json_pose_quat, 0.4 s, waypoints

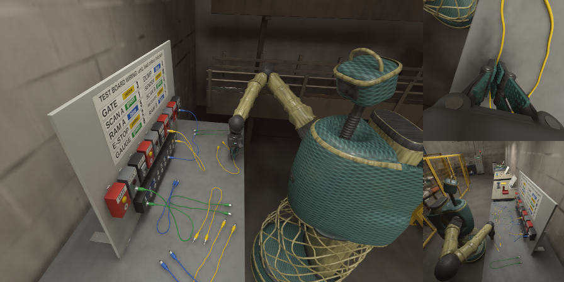R 481 -245 20, -1 0 -100, 99 15 -1, 3. Base. Camera 539 746 831, 6 -81 -58, -100 -10 2
{"arm": {"position": [0.481, -0.245, 0.020], "rotation": [0.003, -0.653, -0.758, 0.003], "gripper": 0.003}, "base": [0.000, 0.000, 0.000]}

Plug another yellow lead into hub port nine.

{"arm": {"position": [0.481, -0.246, 0.020], "gripper": 0.032}}
